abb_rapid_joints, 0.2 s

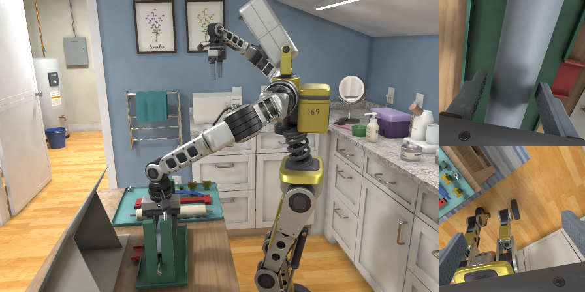R joints 125 50 -87 98 -62 116 -125, 381 -238 481, 0 0 -100, 0 -100 0, 110. L joints 96 82 -126 88 -88 59 -64, 358 509 77, 0 0 -100, 94 34 0, 57. Torso joints 464. Base. Camera -62 1388 635, 25 -93 -28, -97 -25 -2
T_ROB_R: MoveAbsJ [124.9,49.9,-86.8,97.6,-61.6,115.5,-125.1], vmax, fine, tool0;
T_ROB_R: g_MoveTo 110.0;
T_ROB_L: MoveAbsJ [95.7,81.8,-126.4,88.5,-88.1,59.3,-64.2], vmax, fine, tool0;
T_ROB_L: g_MoveTo 57.4;
Set_torso [464.3];
Set_base [0.0,0.0,0.0];

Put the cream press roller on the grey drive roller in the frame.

T_ROB_L: MoveAbsJ [98.6,84.2,-124.0,90.9,-89.5,64.6,-63.9], vmax, fine, tool0;
Set_base [-0.1,0.0,0.0];
